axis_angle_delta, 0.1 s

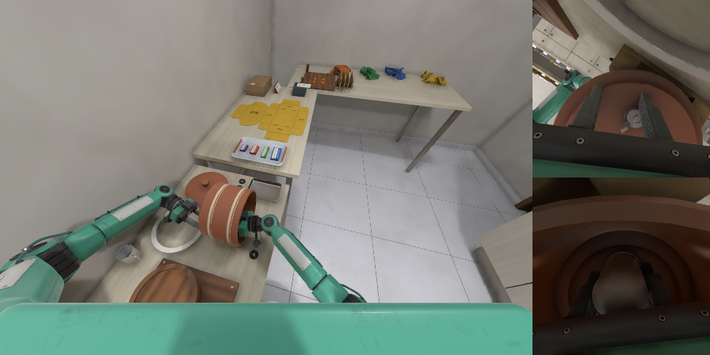R 500 183 80, 19 96 -19, -90 25 37, 49. L 494 270 74, -40 -83 -39, 88 -24 -41, 45. Base. Head 0 48. Camera 133 2 769, 67 0 -75, 0 -100 0

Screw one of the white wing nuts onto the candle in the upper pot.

right position: 0.0 0.1 0.1; rotation: 0.82 0.04 0.56 0.5; gripper: 3.9
left position: 1.5 -0.5 0.8; rotation: 0.33 0.94 0.10 4.3; gripper: 4.6
base: 0.0 0.0 0.0
